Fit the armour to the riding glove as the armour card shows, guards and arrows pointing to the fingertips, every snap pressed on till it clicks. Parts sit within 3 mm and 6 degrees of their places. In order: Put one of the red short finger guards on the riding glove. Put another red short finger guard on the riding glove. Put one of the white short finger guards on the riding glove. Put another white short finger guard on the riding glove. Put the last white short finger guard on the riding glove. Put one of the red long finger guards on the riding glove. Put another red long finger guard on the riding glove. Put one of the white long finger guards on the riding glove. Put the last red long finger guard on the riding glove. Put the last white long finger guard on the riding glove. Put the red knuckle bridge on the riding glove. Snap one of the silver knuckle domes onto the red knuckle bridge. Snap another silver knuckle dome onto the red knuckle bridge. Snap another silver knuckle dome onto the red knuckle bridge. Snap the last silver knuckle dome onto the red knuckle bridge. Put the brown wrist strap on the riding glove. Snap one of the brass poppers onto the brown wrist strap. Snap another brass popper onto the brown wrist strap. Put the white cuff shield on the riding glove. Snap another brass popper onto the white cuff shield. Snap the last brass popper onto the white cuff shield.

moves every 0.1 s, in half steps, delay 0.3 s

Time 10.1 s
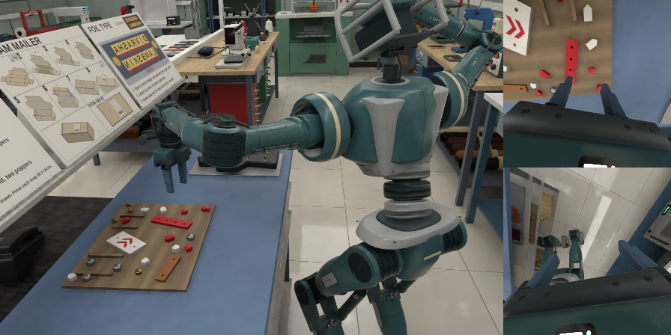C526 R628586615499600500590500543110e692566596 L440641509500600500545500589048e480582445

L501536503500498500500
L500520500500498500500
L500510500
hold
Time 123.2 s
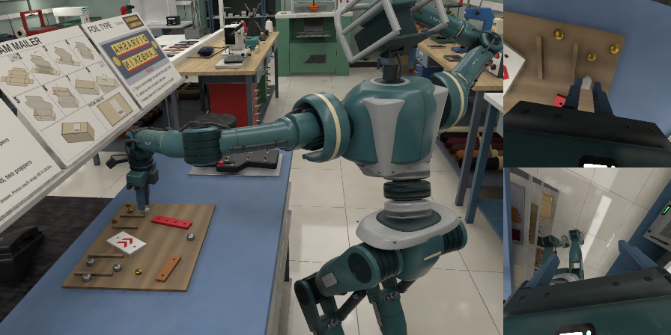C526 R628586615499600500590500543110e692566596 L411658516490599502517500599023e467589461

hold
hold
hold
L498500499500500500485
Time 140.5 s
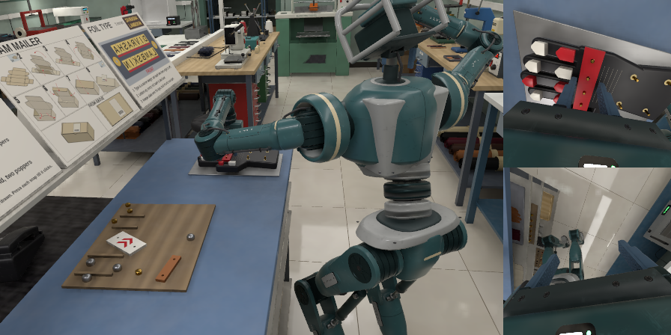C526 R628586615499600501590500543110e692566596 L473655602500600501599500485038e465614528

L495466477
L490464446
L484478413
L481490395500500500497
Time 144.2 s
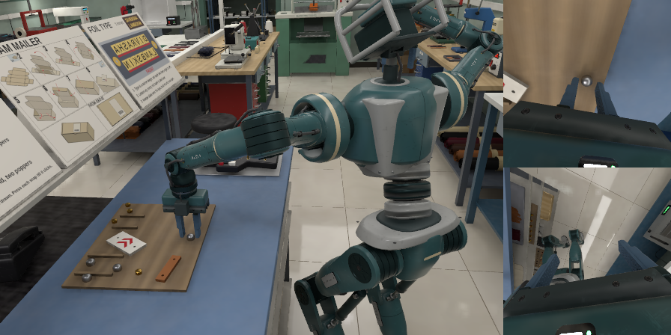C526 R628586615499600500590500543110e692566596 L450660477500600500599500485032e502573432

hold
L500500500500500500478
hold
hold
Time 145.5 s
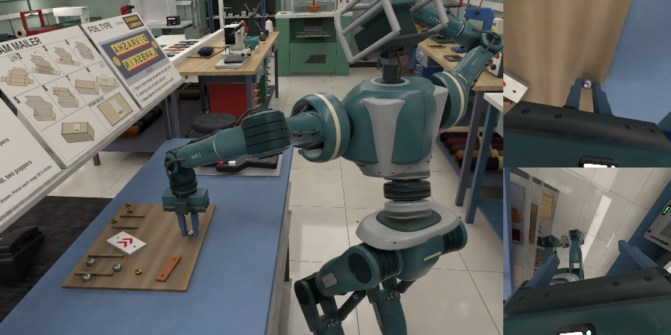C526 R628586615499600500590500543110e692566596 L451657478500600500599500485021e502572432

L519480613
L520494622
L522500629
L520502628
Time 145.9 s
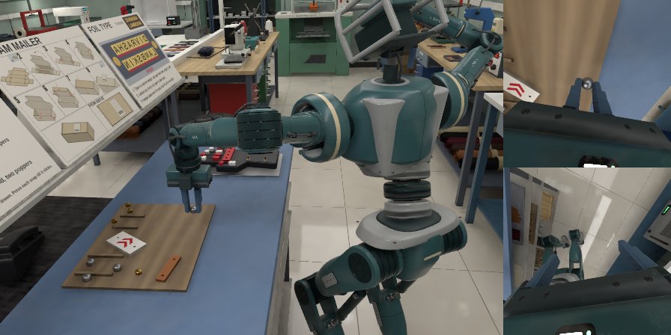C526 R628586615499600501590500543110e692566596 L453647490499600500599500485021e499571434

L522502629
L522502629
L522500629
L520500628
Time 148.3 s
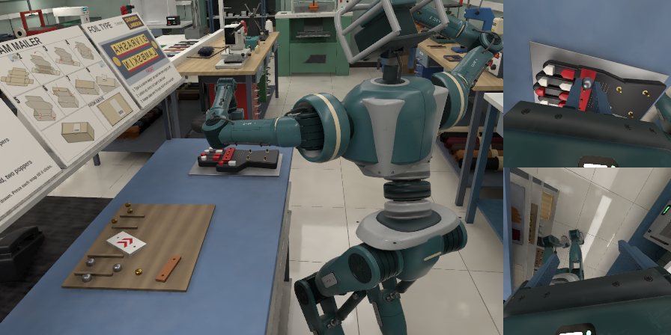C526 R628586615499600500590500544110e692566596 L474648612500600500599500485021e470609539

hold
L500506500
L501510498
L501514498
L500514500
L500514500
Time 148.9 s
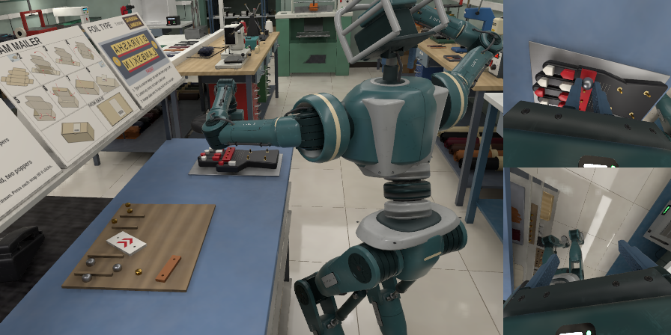C526 R628586615499600500590500543110e692567596 L474649612500600500599500485021e470610539

L500512500
L500508500
L500506500
hold
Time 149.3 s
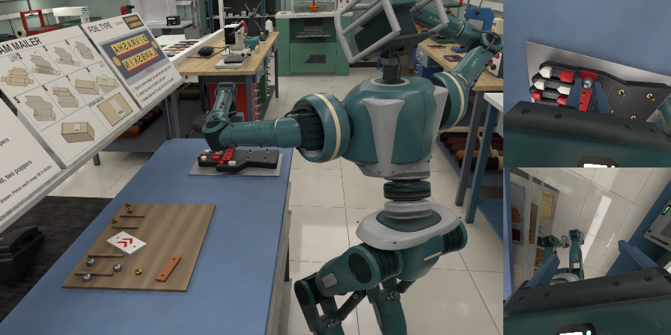C526 R628586615499600500590500543110e692567596 L474652612500600500599500485021e470611538

hold
L500514500
L500526500
L500530500
L500532500
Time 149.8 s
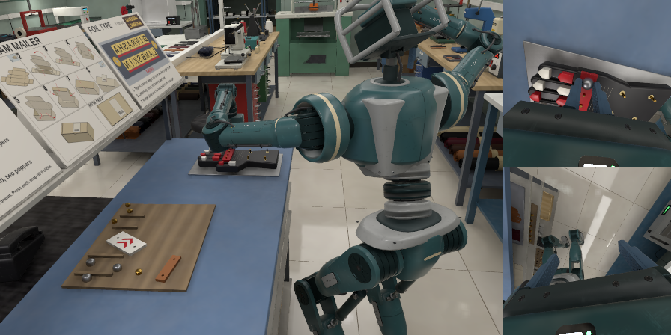C526 R628586615499600501590500543110e692566596 L474652612500600500599500485021e470612538

hold
L500524500
L500510500
L500496500
L500494500
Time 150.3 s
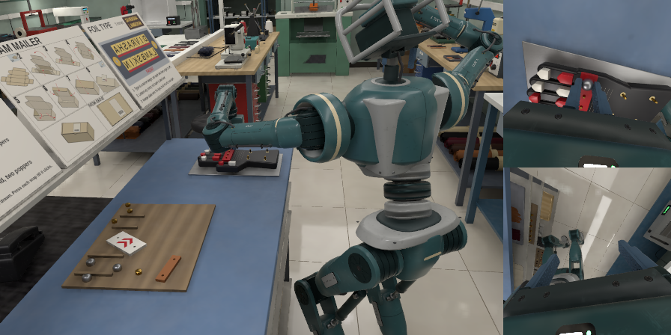C526 R629586615499600501590501544110e692566596 L474653612500600501599500486021e470612538

hold
hold
hold
L500500500
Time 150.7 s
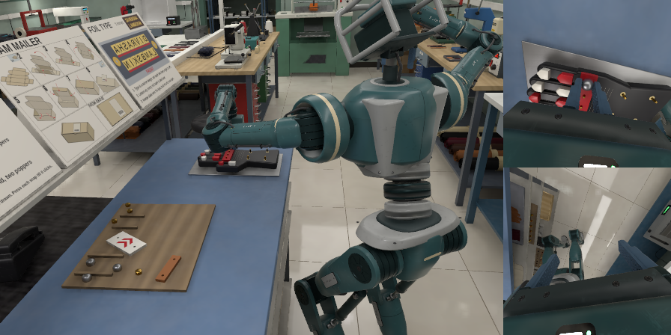C526 R628586615499600500590500543110e692567596 L474653612500600500599500486021e470612538

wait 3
L500500500500500500510
L500500500500500500506
L500498500
L500486500
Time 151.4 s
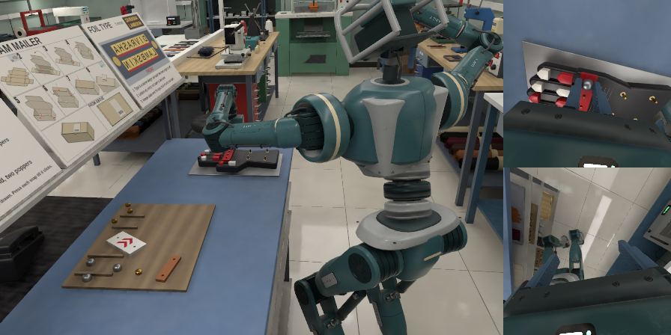C526 R628586615499600501590500543110e692566596 L474653612500600500599500486021e470612538

L501472498
L493466477
L479470447500500500506
L467480420e460490427
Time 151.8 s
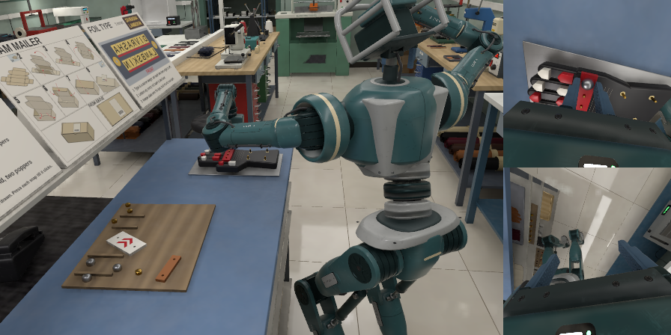C526 R628586615499600500590500543110e692567596 L474652612500600500599500486027e470612538

L459490403e456482402
L455498389e460484389
L454500380e469488381
L451502375e479486376
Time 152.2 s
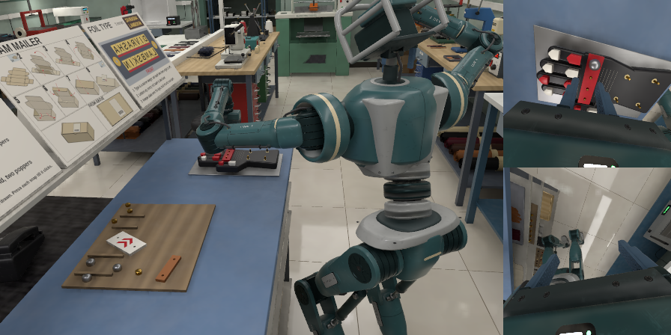C526 R628586615499600500590500543110e692567596 L470646603500600501599500485033e465610529

L451500377
L451500377
L451500375
L453500376
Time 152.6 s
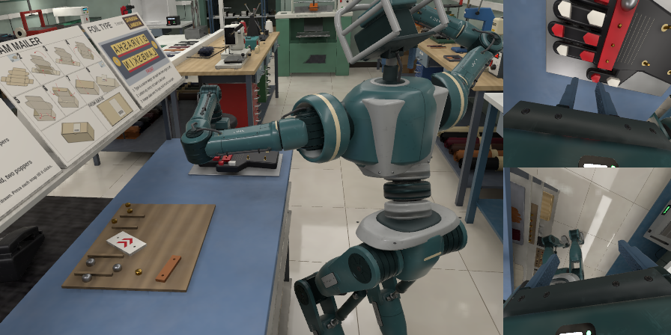C526 R628586615499600500590501543110e692567596 L461646578500600501599500485033e458607504

L453500378
L453500378498500499500
L451498377
L451498375
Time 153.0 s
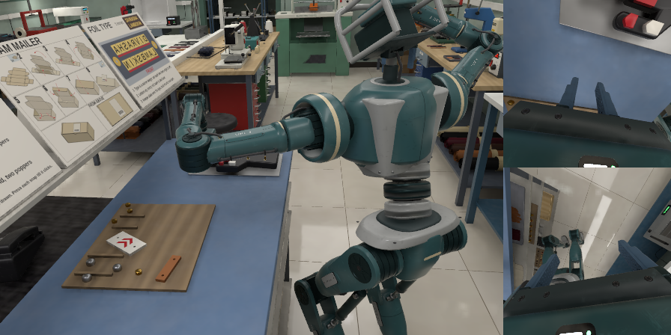C526 R628586615499600500590501543110e692566596 L450646553500600501599501485033e460600478

L451500375
L451500375
L452500380501500498500e548472448
L452500380e543482457
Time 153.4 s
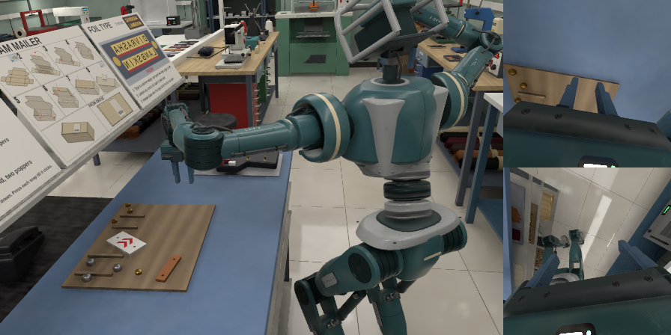C526 R628586615499600500590501543110e692566596 L440646527500600500599500485033e469588457

L453500378e539486464
L453498376e532486472
L453498378e526496477
L452500380e517500485
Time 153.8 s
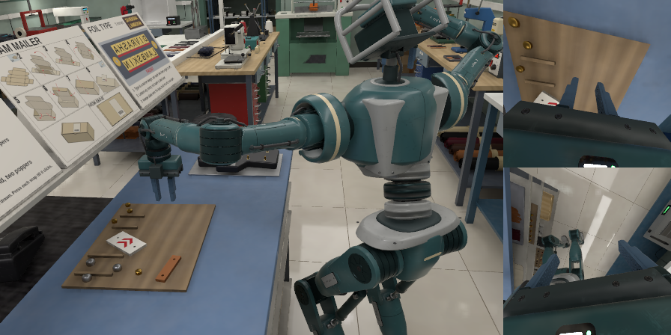C526 R628586615499600500590500543110e692567596 L430646502500600501599500485033e480581446

L452500380
L453500382
L457504392
L465520413498500499500
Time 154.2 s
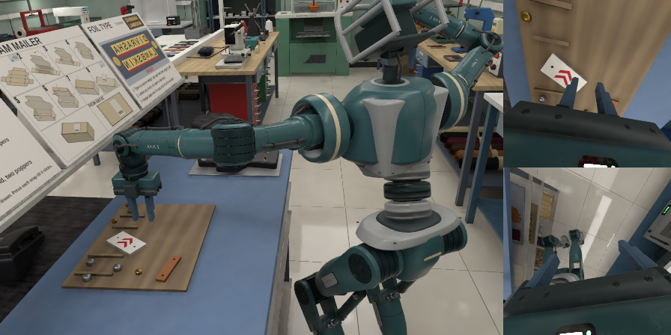C526 R628586615499600500590500544110e692567596 L420646476500600501599500485033e486580441

L474536435
L485542462
L493538483
L497526497
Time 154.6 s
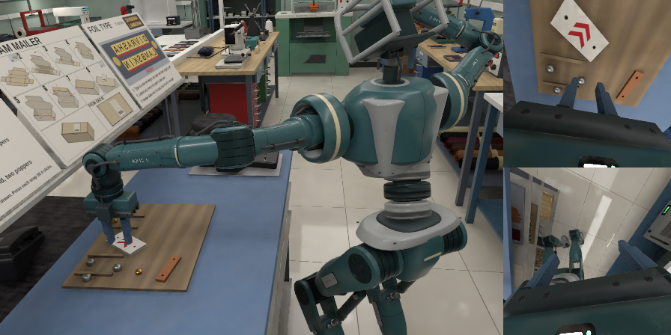C526 R628586615499600500590501544110e692567596 L411647453500600501599500486033e485582441

L499514502
hold
L500502500
hold
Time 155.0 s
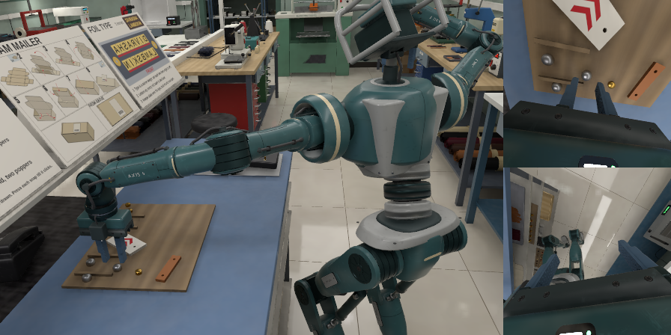C526 R628586615499600500590501543110e692567596 L409655448500600500599500486033e482585442

hold
hold
L499506504
L498512508
L498520508
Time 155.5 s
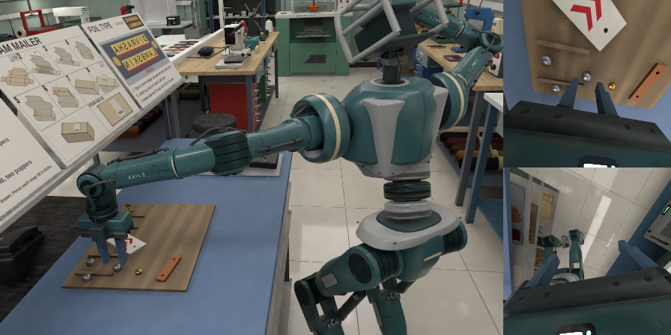C526 R628586615499600500590500543110e692567596 L409656448500600500599500486033e482585442

L499524504
L500522500
L500516500
L500510500
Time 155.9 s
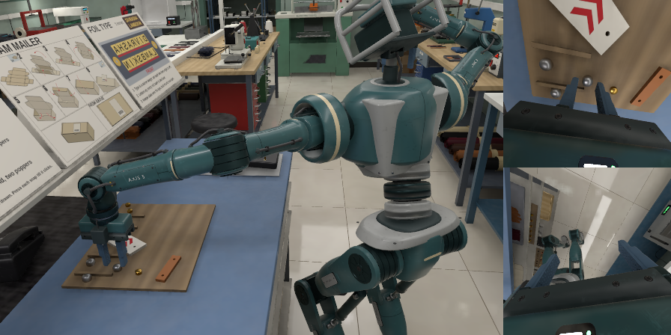C526 R628586615499600500590500543110e692567596 L408659449500600500599500486033e482586443

hold
L500502500
L500502500500500500477
hold
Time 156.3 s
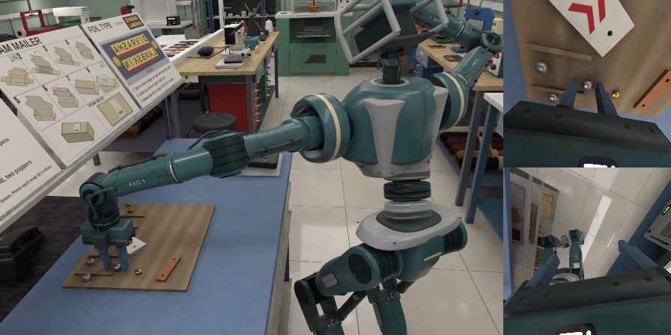C526 R628586615499600500590500543110e692567596 L408662449500600500599500486033e481587443

hold
hold
hold
hold
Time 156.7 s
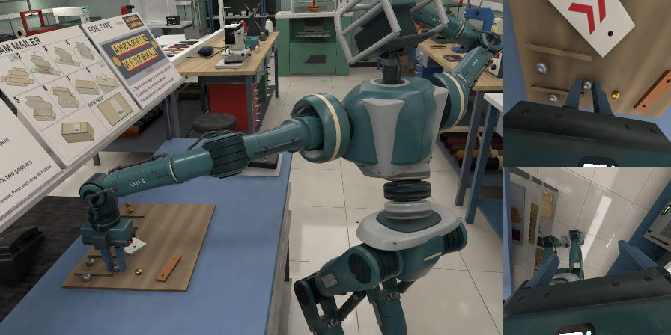C526 R628586615499600500590500543110e692567596 L408662449500600500599500486021e481587443

L500486500
L501468503
L505446510
L510432526
L524438556
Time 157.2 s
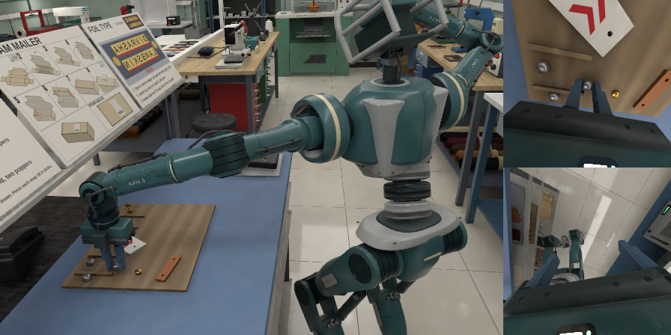C526 R628586615499600500590500543110e692567596 L408660449500600500599500486020e481587443

L538456585
L546478607
L550492619
L553500624
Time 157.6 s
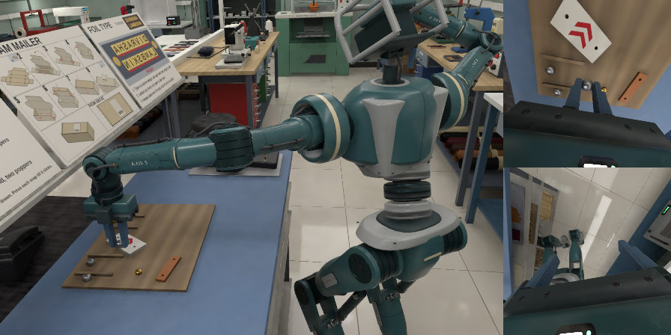C526 R628586615499600501590500543110e692567596 L412648458500600500599500486020e484582441

L555502624
L554502626
L554500626
L555500624500500500500
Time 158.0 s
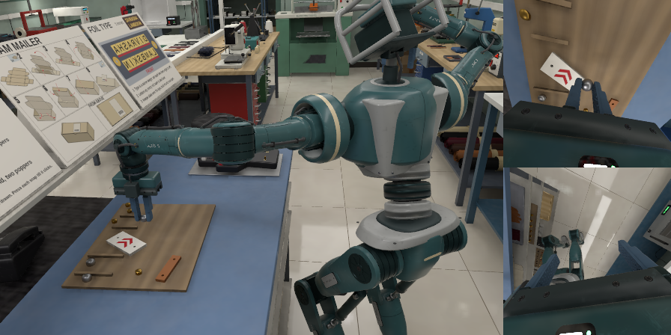C526 R628586615499600501590500543110e692567596 L421646479500600499599500486020e485579441

L555502624
L553502624
L553502624
L554500622502500501500
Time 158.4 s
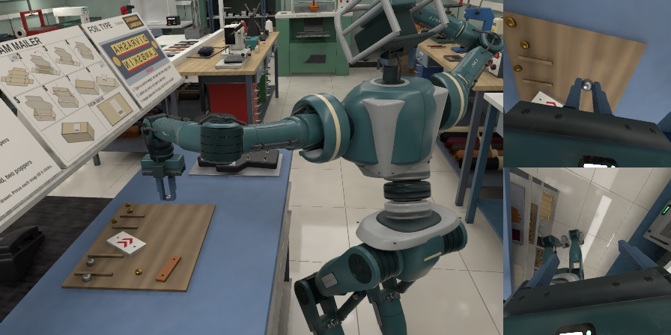C526 R628586615499600501590500543110e692567596 L434645508500600499599500486020e479581446

L553500624
L553500624
L553502624
L555502624e468554620
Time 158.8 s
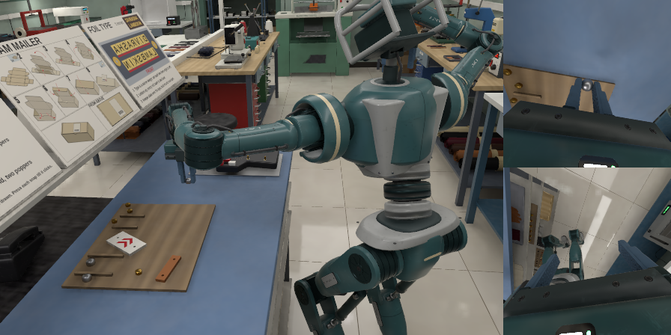C526 R628586615499600501590500544110e692567596 L446646534500600500599500486020e468589459

L554500622e480542624
L549498616
L548502607
L543502596
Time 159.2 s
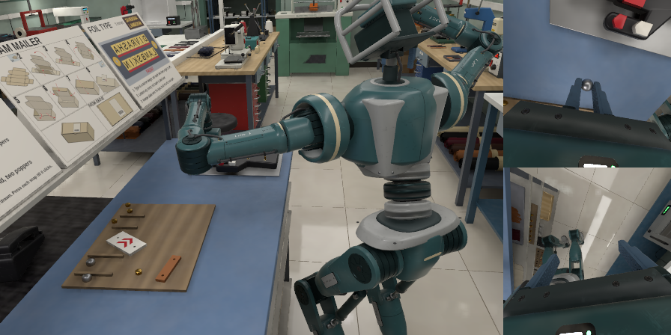C526 R628586615499600501590500544110e692567596 L456646557501600500599499486020e459602482

L537502581
L527502565
L522504549
L513506531502502501500
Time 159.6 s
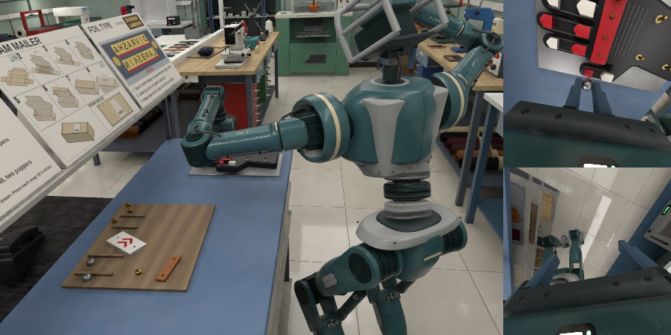C526 R628586615499600501590500543110e692567596 L467646581501600500599499486020e459609507

L507508517
L502508507
L501508503
hold
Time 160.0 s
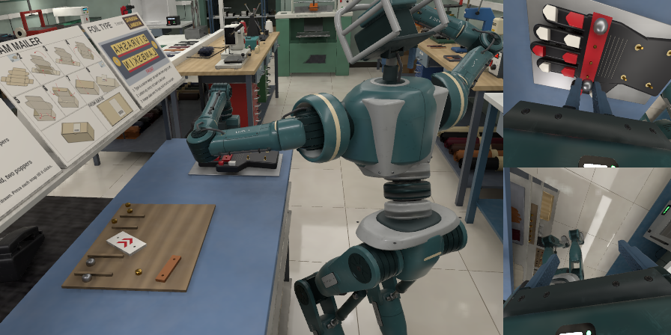C526 R628586615499600500590500543110e692567596 L471647590500600500599500485020e461611518

L500502500
hold
hold
hold
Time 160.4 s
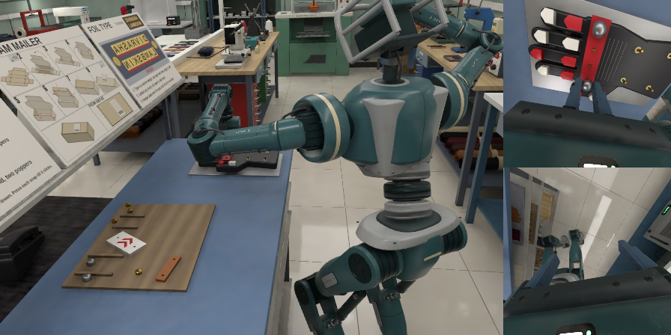C526 R628586615499600500590500543110e692567596 L471648591500600500599500485020e461611519

L500506500
L498510499
L498514499
L500514500
L500514500
L500512500
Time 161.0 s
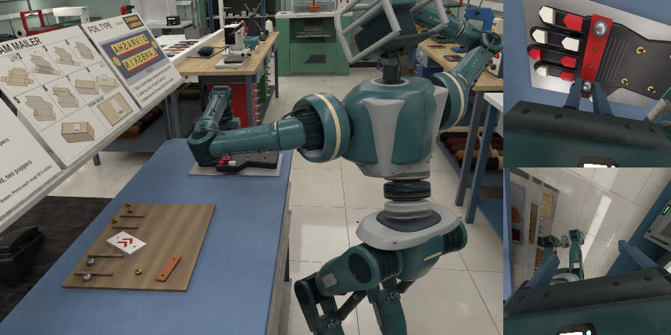C526 R628586615499600500590500543110e692567596 L471649591500600500599500485020e461612518

L500508500
L500506500
hold
hold
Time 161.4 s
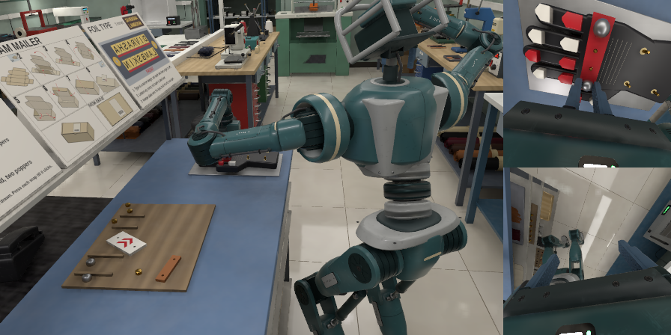C526 R628586615499600500590500543110e692567596 L471652591500600500599500485020e461613518

L500512500
L500524500
L500528500
L500524500
L500526500
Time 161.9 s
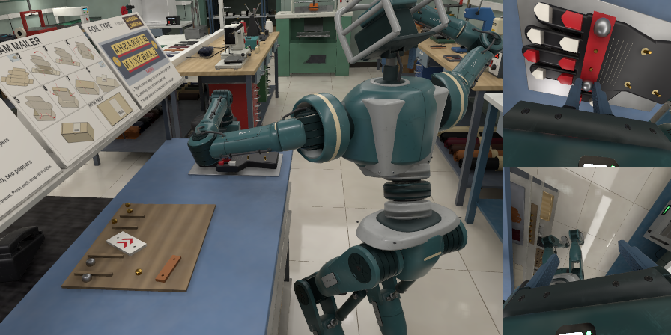C526 R628586615499600501590500544110e692567596 L471653591500600501599500485021e462613518

L500524500
L500512500
L500500500
L500496500
hold
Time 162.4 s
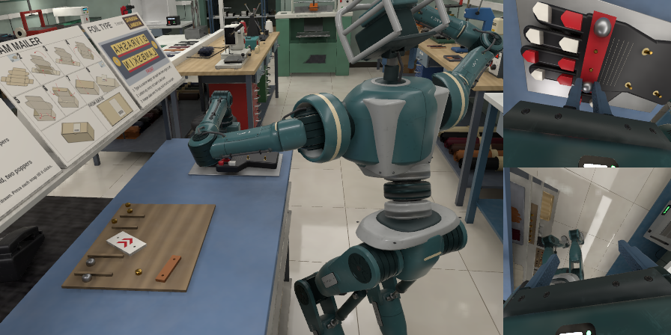C526 R629586615499600501590501543110e692567596 L471653591501600501599500485019e462613517

hold
hold
hold
L500496500
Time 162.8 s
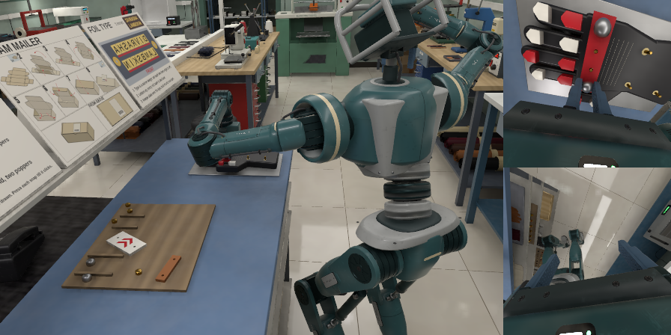C526 R628586615499600500590500543110e692567596 L471653591500600500599500485019e462613518

L500490500
L500488500
L500490500
hold
hold
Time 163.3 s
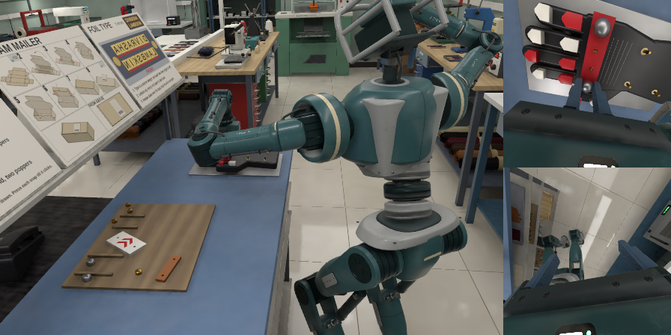C526 R628586615499600501590500543110e692567596 L471652591500600500599500485019e462613518

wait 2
L500502500
L500506500
L500510500
L500510500
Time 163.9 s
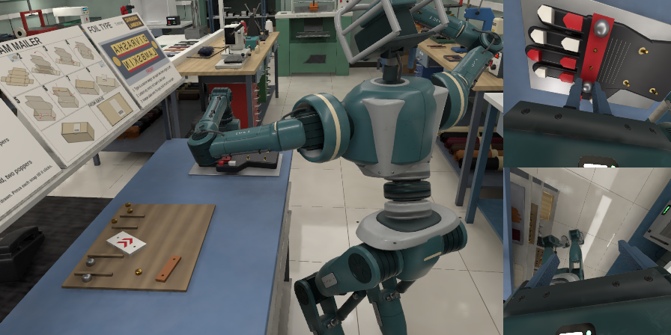C526 R628586615499600500590500543110e692567596 L471651591500600500599500485019e461612518

L500506500
hold
hold
L500500500
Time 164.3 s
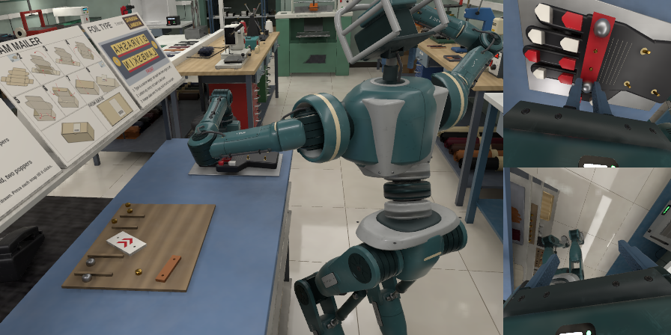C526 R628586615499600500590500543110e692567596 L471652591500600500599500485019e462613518

hold
L500500500500500500510
L500500500500500500507
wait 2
L500498500
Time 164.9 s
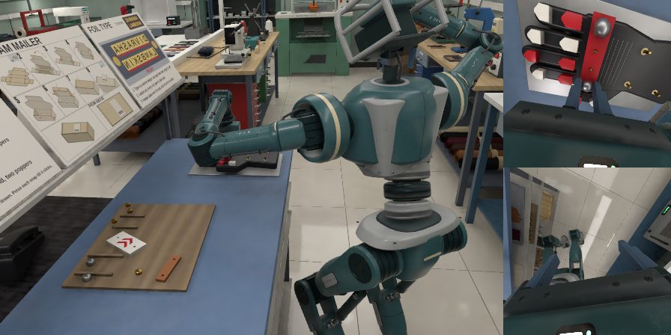C526 R628586615499600500590500543110e692567596 L471653591500600500599500485025e462613518

L500486500
L500476500e497484503
L500476500
L501486498
hold
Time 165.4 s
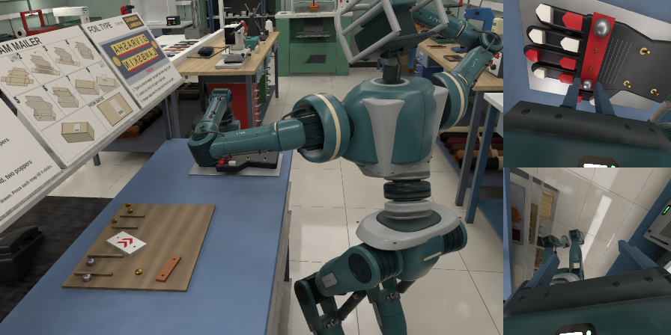C526 R628586615499600500590500543110e692567596 L471651591500600500599500485026e462613518

L500498500
L498500499500500500480
hold
L500500500
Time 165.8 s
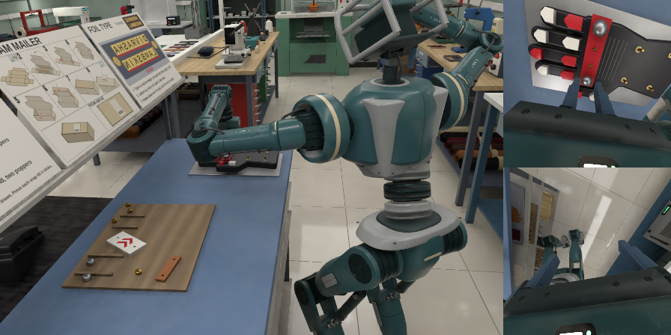C526 R628586615499600500590500544110e692567596 L471648591500600500599500485026e461611518

hold
hold
hold
L500502500
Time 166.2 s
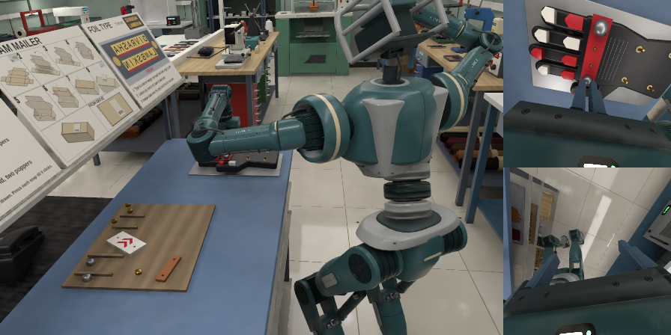C526 R628586615499600500590500544110e692567596 L471648591500600500599500485003e461611518

L500512500
L500522500
L500524500
L500526500
hold
